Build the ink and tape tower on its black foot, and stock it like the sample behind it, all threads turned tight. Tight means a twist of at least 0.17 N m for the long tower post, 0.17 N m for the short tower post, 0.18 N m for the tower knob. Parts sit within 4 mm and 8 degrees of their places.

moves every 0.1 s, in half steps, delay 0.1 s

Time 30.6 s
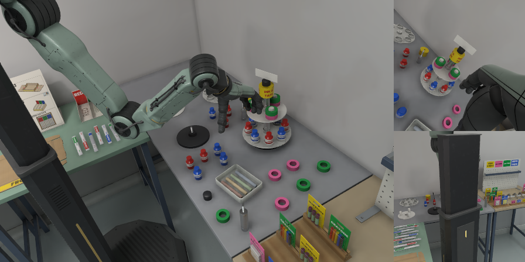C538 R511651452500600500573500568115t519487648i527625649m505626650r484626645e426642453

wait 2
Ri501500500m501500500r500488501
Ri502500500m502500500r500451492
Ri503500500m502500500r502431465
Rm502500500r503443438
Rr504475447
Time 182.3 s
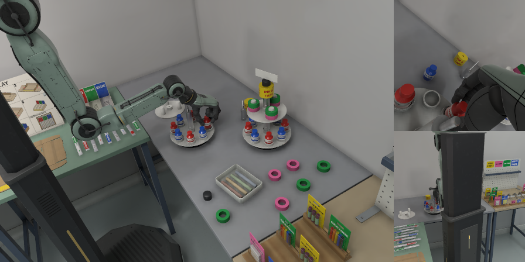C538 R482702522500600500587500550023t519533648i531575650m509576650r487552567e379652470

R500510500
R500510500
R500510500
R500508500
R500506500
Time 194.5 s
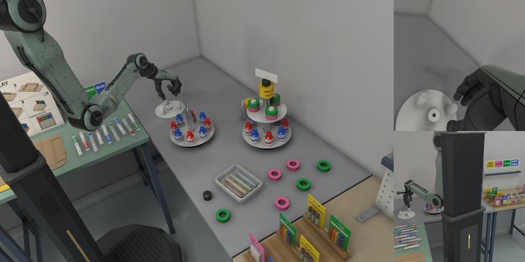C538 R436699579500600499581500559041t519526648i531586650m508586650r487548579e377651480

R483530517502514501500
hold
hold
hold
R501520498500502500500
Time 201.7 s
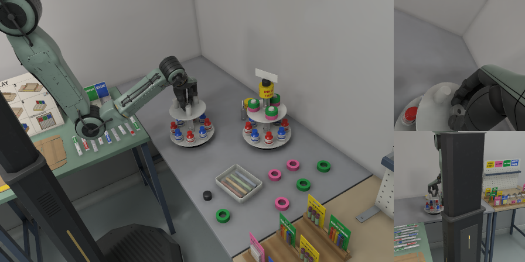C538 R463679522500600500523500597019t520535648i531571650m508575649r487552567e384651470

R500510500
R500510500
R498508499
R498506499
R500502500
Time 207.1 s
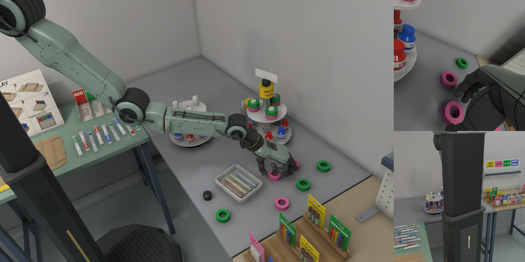C538 R541716450500600500600500492056t520519648i531594650m508593650r487548579e429633458

hold
hold
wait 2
Rt499503500i500497500m500497500
Rt499505500i500495500m500495500
Rt500505500
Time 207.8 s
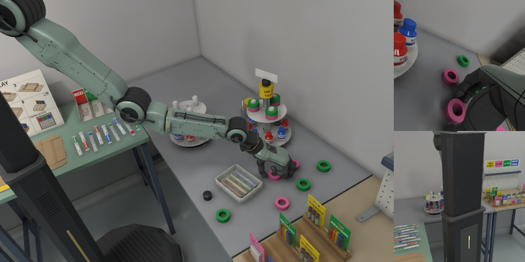C538 R541718450500600500600500492055t520519648i531593650m508593650r487548579e430632458

Rt500504500i500496500m500496500
Rt500503500i500496500m500496500
Rt500503500i500496500m500496500
Rt500504500i500496500m500496500
Rt500499500i500501500m500496500
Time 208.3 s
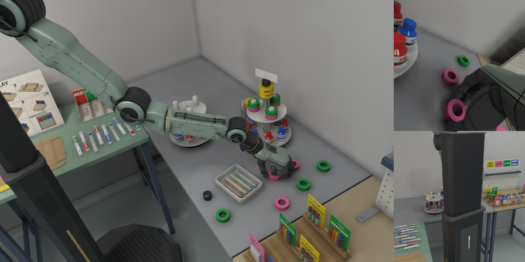C538 R541718450500600500600500492042t519525649i531586650m508585649r487548579e430632458

Rt500499500i499500500m500501500
Rt501507499i499497500m500498499r500500499
Rt501516497i499493499m500495498r500500497
Rt501520496i499491498m499491497r500500496
R499484502t501518496i499490498
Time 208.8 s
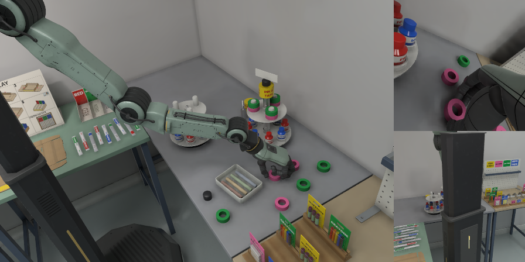C538 R541718450500600500600500492038t520528648i530585650m508584649r487548577e430632458

R495456507i499489498m500491497r500500497
R484440516500498500500m500491498r500500497
R467442528502492501500t502518496i499490498r500500497
R456448540502488501500r500501497
R448448549500486500500
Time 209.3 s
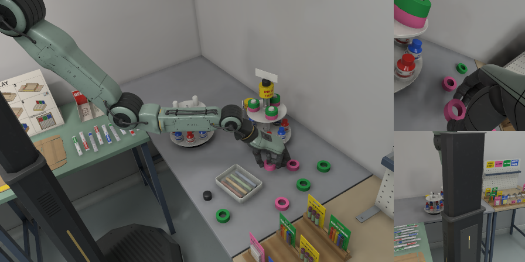C538 R536706454500600500600500496037t519527648i531585650m508583650r487549572e422637460

R440448556500484500500r500501497
R434450561502482501500
R433452563500482503500r500501498
R431454562500484503500
R432454564500484503500r499502499
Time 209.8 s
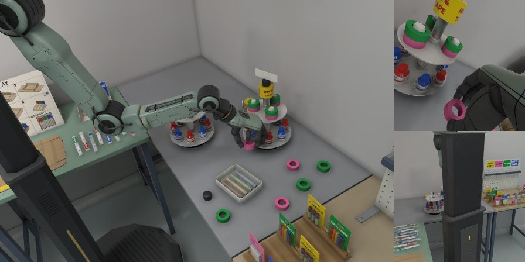C538 R519691470501600499599499510037t519527648i531585650m508583650r487550568e406646464

R432456564500482503500
R432456564502482501500
R430458563502482501500
R430458563500482503500
R431458566500482503500
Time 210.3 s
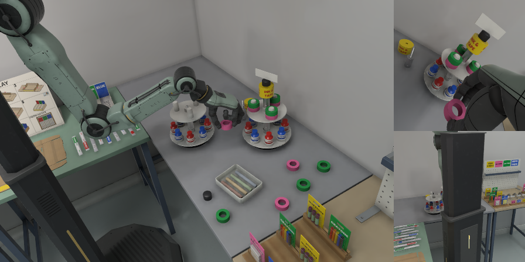C538 R500679487501600499597499526037t519527648i531585650m508583650r486552568e392650467

R431458566502482501500
R429460565502484501500
R429462565500484503500
R431462566500482503500
R431462566500482503500
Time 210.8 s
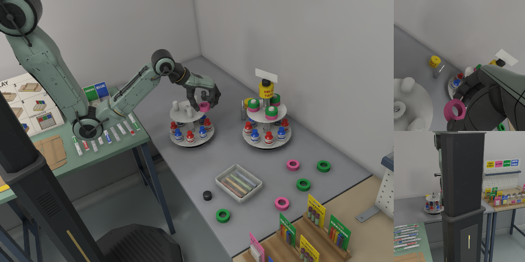C538 R481668505501600499591499541037t519527648i531585650m508583650r486552568e382651469

R429464568500482503500
R429466568502482501500
R427470568502482501500
R427476568500484503500
R435490559500486503500
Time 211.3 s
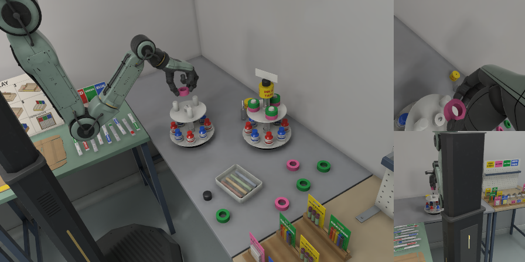C538 R461659523501600499584499555037t519527648i531585650m508583650r486552568e377652469

R449504547502486501500
R470508528
hold
hold
hold
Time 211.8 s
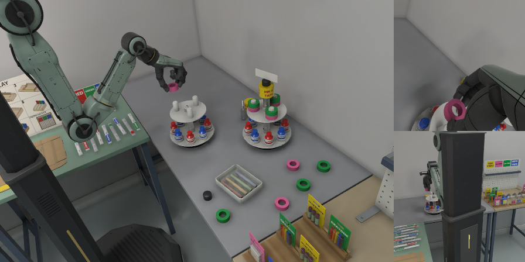C538 R452659531501600500579500561037t519527648i531585650m508583650r486552568e374652469

R502500501502498501500
hold
B500500501
B500500505
B500500511
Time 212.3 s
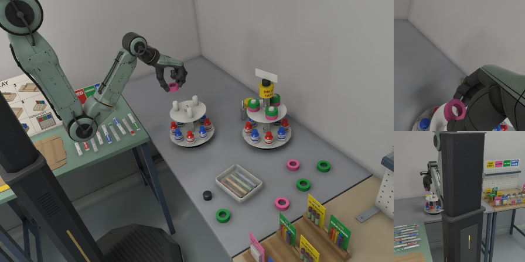C538 R452659531500600500579500562037t519527648i531585650m508583650r486552568e374652469

B500500518
B500500524
R499500502 B500500529
B500500534
R499500502t500518496 B500500540
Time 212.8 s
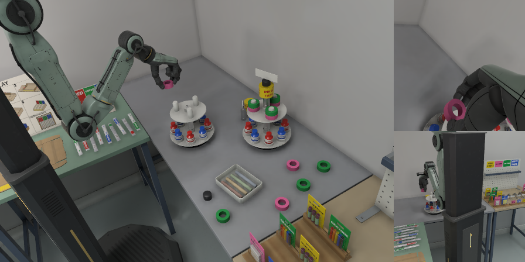C538 R445659539500600500573500568037t519527648i531585650m508583650r486552568e373652470

B500500545
B500500549
B500500553
B500500557
B500500561
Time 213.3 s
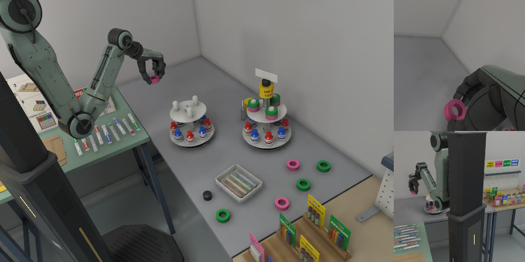C538 R428659554500600500560500580037t518527648i530584650m508583650r486552568e370652473

B500500564
B500500565
R497500500 B500500566
B500500568
B500500569
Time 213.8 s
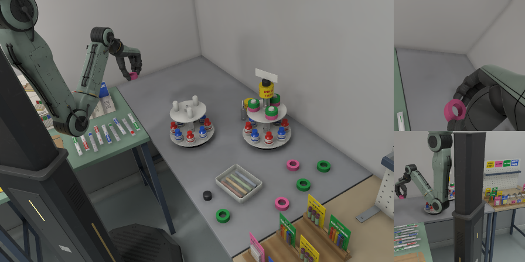C538 R400659569500600500538500593037t518527648i530584650m508583650r486552568e364652476

Rt502518496 B500500569
B500500569
B500500568
B500500566
B500500563
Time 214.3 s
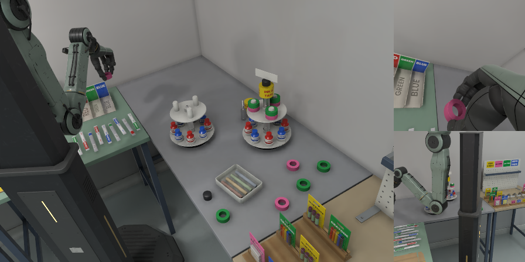C538 R368659577500600500513500599037t519527648i531584650m508583650r486552568e358652477

B500500560
B500500558
B500500555
B500500550
R503500500 B500500546
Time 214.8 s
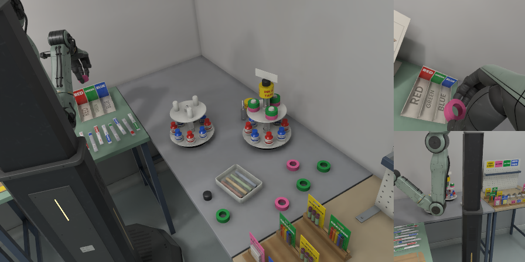C538 R340659576500600500490500600037t519527648i531584650m508583650r486552568e352652477

B500500541
B500500536
B500500530
B500500525
B500500519
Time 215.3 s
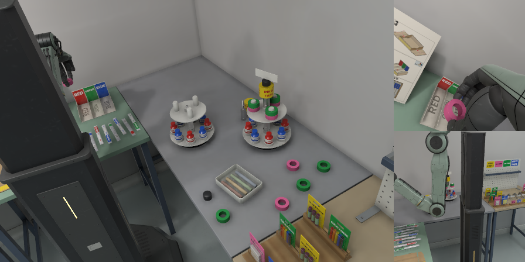C538 R323659573500600500476500597037t519527648i531584650m508583650r486552568e348652476

B500500513
R502500501 B500500506
B498500502
B493500500
Rt503518496 B487500500
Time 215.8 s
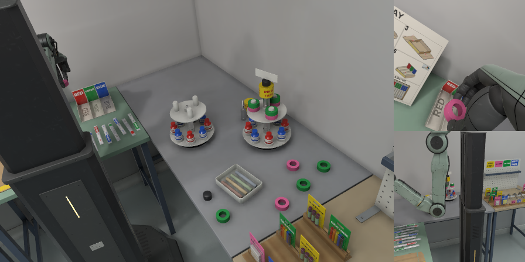C538 R319659572500600500473500596037t519527648i531584650m508583650r486552568e347652476

B480500500
B472500500
B465500500
B460500500
B455500500
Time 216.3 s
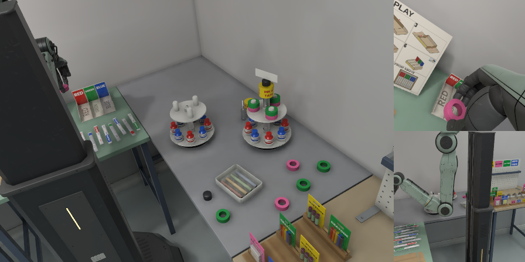C538 R324659558500600500473500596037t520527648i531585650m508582650r486552568e352652464

R501498498 B450500500
B446500500
B442500500
B440500501
B438500501
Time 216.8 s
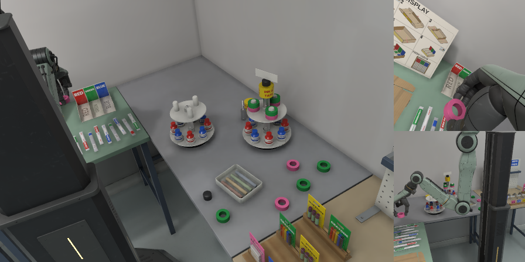C538 R336659527500600500473500596037t520527648i531585650m508582650r486552568e364652432

B437500501
B437500500
B437500500
B439500501
B441500501
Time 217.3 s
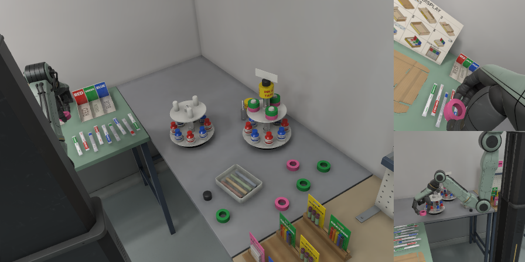C538 R347659498500600500473500596037t520527648i531585650m508582650r486552568e374652406

B444500500
B448500500
Rt501518496m500492497 B452500501
B457500501
B463500500
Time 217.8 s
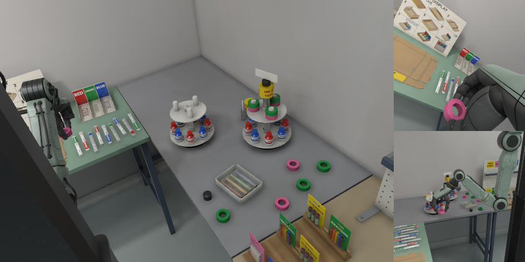C538 R357659471500600500473500596037t520527648i531584650m508582650r486552568e384652377

B470500500
B476500500
B483500500
B490500500
B497500499
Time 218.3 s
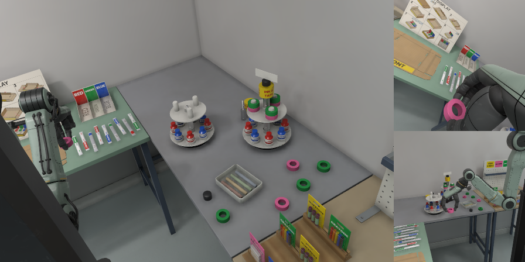C538 R362659458500600500473499596037t520527648i531584650m508582649r486552568e390652363

B503500495
B508500488
B512500480
B516500472
R502500501 B520500465
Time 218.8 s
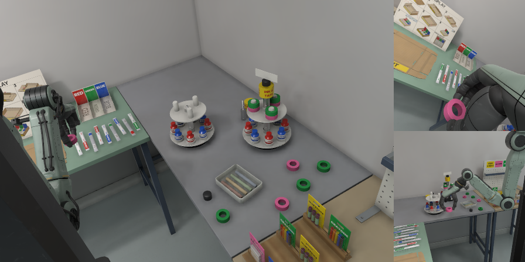C538 R366659463500600500477500597037t520527648i531584650m508582649r486552568e390652365

R502500501498502499500 B523499458
B527499452
R500502503500500500500 B530499448
B533498444
R502500501 B535498439
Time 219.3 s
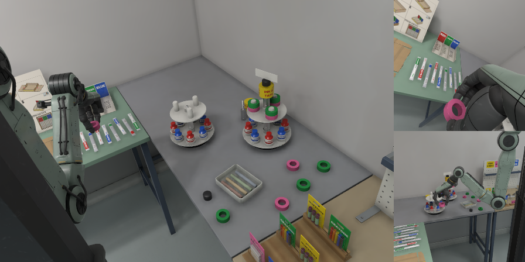C538 R384659480500600500495500600037t520527648i531584650m508582649r486552568e391652379

Rt500518496 B537498437
B538498435
B538498433
B539497433
B538497434
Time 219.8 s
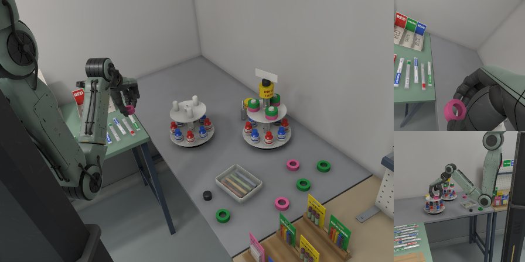C538 R415659500500600500519500598037t519527648i531584650m508583649r486552568e396652400

B538498436
B536498440
B535498441
B532498444
B529498450
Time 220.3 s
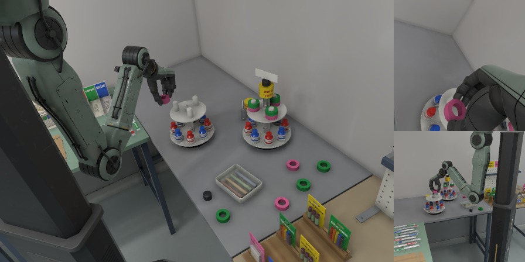C538 R451659511500600500544500590037t519527648i531584650m508583649r486552568e408652421

B526498456
B523499462
B519499469
R497500500 B515499475
B511499481
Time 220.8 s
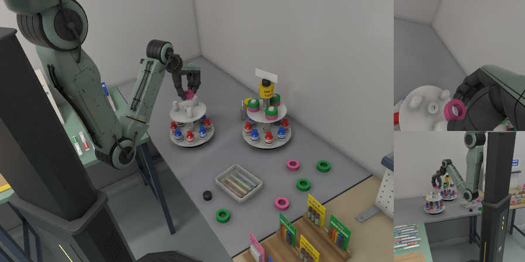C538 R470659513500600500556500583037t519527648i531584650m508583649r486552568e415652429

B506499489
hold
R497498498
hold
hold
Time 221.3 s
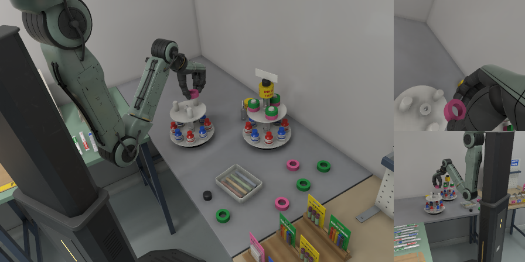C538 R473659513500600500558500582037t519527648i531584650m508583649r486552568e417652431

hold
R477504515500496500500 B500500500
R447508529500490500500
R429522538500482500500
R423534543500474500500
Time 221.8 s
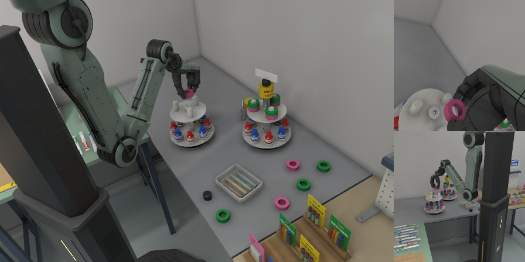C538 R466660518500600500553500584037t519527648i531584650m508583649r486552568e416652431

R430542539500474500500
R446540530502478501500t502518496i499490497
R471524516500486503500
R490508503
R500500500502500501500
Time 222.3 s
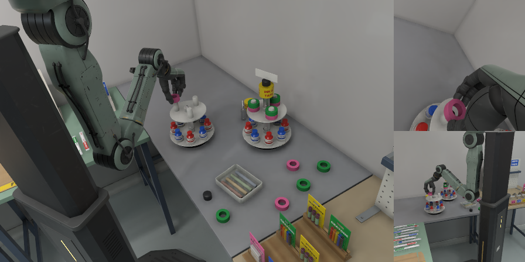C538 R452669525500600499537501593037t519527648i531584649m508583649r486552568e414652427

R500500500
hold
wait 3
R500500503
hold
R500500500
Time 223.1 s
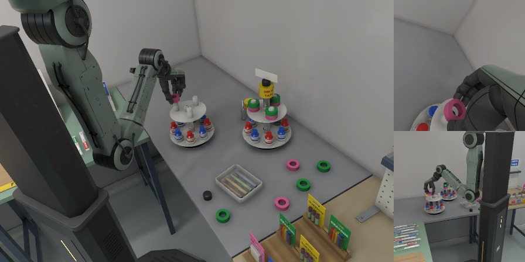C538 R452669526500600500537500593037t519527648i531584649m508583649r486552568e414652427

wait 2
R501502496
R499508492
R499522494
R500532497
R500536500
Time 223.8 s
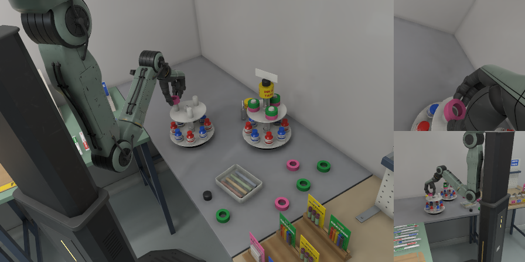C538 R452671524500600500537500593037t519527648i531584649m508583649r486552568e413652425

R500538500
R500534500
R500526500
R500514500
hold
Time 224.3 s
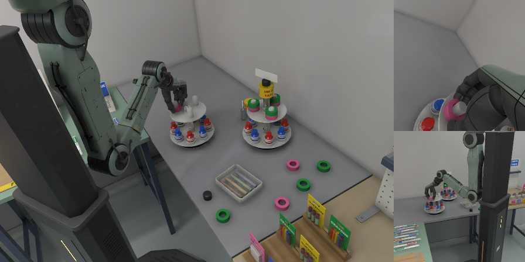C538 R452680524500600500537500593037t519527648i531584649m508583649r486552568e412652422

hold
Rt502514497i499492498m500494498
Rt501505499i500497499m500498499
Rt500499500i500501500m500501500
hold
R500498500i500501500m500501500
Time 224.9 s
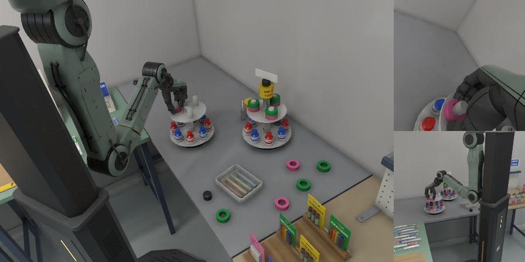C538 R452681524500600500537500593040t519526648i531585649m508583649r486552568e411652421

Rt500499500i500501500m500501500
Rt500497500i500503500m500503500
R500494500t500493500i500507500m500508500r500499503
R500466497m500508500r500499506
R504438491500502500500r500499506
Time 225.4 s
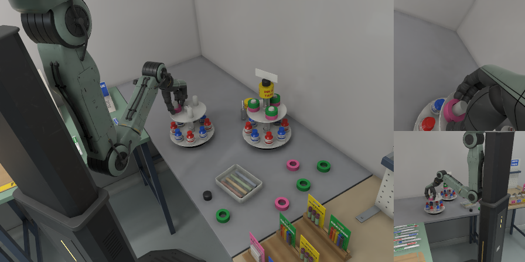C538 R452680524500600500537500593048t519522649i531590649m508588649r486552568e411652421

R519428467500508500500t500499500r500499506
R536436440500512500500r501498505
R551462418500516500500r501498505
R561486411499516502500
R566506415497516500500
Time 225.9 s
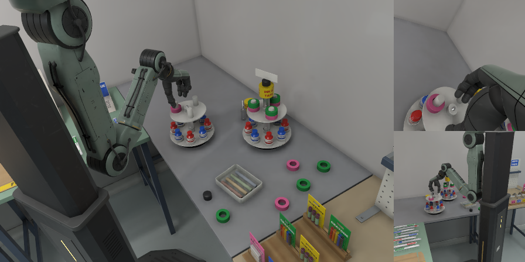C538 R461665510500600501546499589056t519518649i531593649m508593649r487548579e409652420

R570516420498516499500
R575526423498518499500
R578530425498518499500
R581534428498518499500
R585536433498518499500
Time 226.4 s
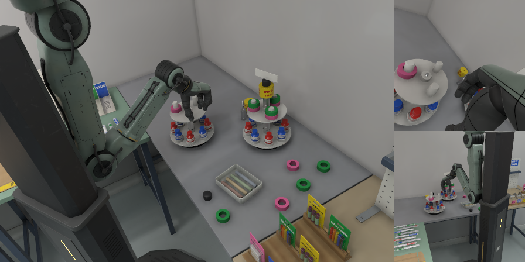C538 R478669491499600501558500581056t519518649i531593649m508593649r487548580e403651419

R589540438497516498500
R590542444497516498500
R590542446498518499500
R592544450498518499500
R595544453498518499500
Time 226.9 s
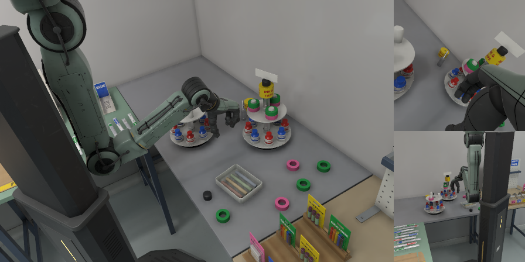C538 R502680475499600501570500571056t519518649i531593649m508593649r487548580e408652425

R596544458498518499500
R597546464500518497500
R599546468498518496500
R600546473497518498500
R601546479498518499500
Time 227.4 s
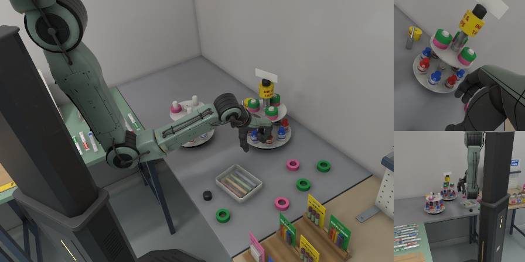C538 R528692464499600501581500559056t519518649i531593649m508593649r487548580e424652428

R603548483500518497500
R601546486500516497500
R589542492500514497500
R576536498500514497500
R544524500
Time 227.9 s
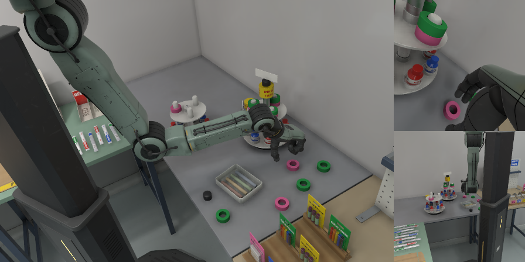C538 R554704460499600500589501546056t519518649i531593649m508593649r487548580e445647431

R516508502
hold
hold
R499520502
R499536504
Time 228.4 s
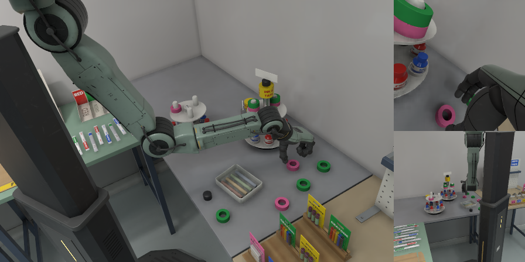C538 R560707460500600500590500543056t519518649i531593649m508593649r487548580e450645431

R499540504
R500534503
R499528502
R498522499
R498514499
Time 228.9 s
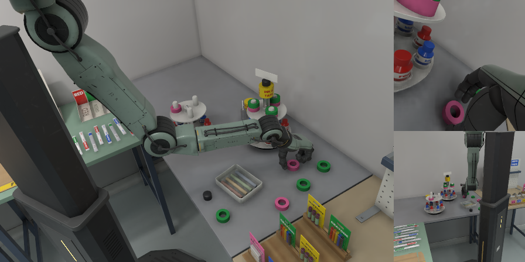C538 R560716460500600500590500543056t519518649i531593649m508593649r487548580e451645432

R500504500
hold
hold
Rt500504500i500497500m500497500
Rt500505500i500496500m500496500
Rt500505500i500496500m500496500
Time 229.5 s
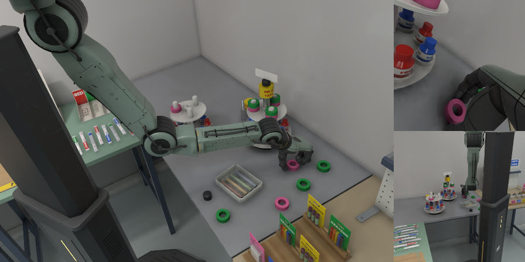C538 R560718460500600500590500543053t519520649i531592649m508592649r487548580e451645432

Rt500504500i500496500m500496500
Rt500504500i500496500m500496500
Rt500504500i500496500m500496500
Rt500504500i500497500m500496500
Rt500499500i500501500m500496500
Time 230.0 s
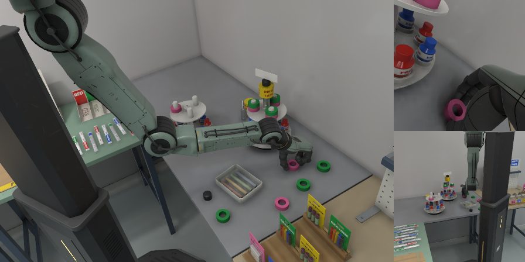C538 R560718460500600500590500543041t519526649i531586650m508585649r487548580e451645432

Rt500501500i500501500m499500500
Rt501509498i499497499m500498499r500500499
Rt501517497i499493499m500495498r500500496
Rt501519496i499491499m500492498
R498482499m500491497r500500496
R496454499t501518496i499490498m500490497r500500497
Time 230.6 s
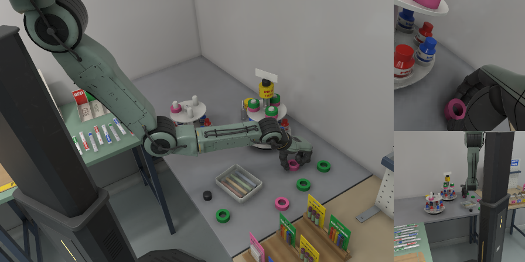C538 R560718460500600500590500543038t519529648i531586650m508585649r487548576e451645432

R482432497500502500500r500500497
R457428494r500500497
R435432495500504500500r500501497
R421438497r500501497
R413444502499504502500
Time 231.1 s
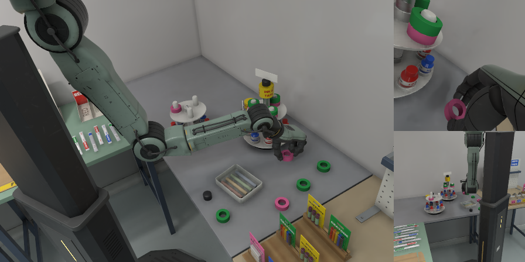C538 R552701459501600500591499541037t519528648i531585650m508584649r487549571e441648431

R409450506r500501498
R407454510500504503500
R407456517
R407458524499502502500r499502499
R406460528499504502500
